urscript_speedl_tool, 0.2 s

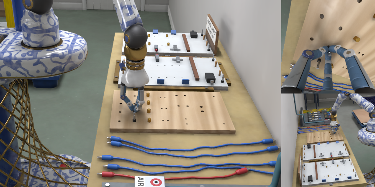R -5 642 1121, 1 100 0, 100 -1 1, 3, tips 0 -7 147, 10 6 147, -8 5 147. Base. Camera 681, 1 47 88, 100 -2 0

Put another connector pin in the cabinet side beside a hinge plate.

speedl(in_tool([0.000, 0.000, -0.016, 0.00, 0.00, 0.00]), a=5)
rq_move(254)
set_thumb([0.000, 0.010, -0.005])
set_index([-0.013, -0.005, -0.008])
set_middle([0.012, -0.006, -0.008])
set_base([0.000, 0.000, 0.00])
